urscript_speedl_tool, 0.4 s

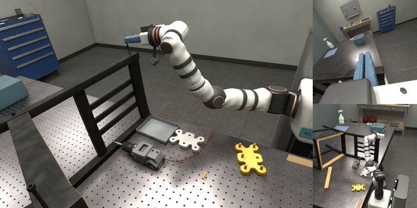R -131 235 795, -87 16 47, 49 3 87, 3. Camera 627, -5 56 82, 100 10 0

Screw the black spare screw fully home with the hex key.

speedl(in_tool([0.015, 0.003, -0.002, 0.13, 0.00, 0.00]), a=5)
rq_move(249)
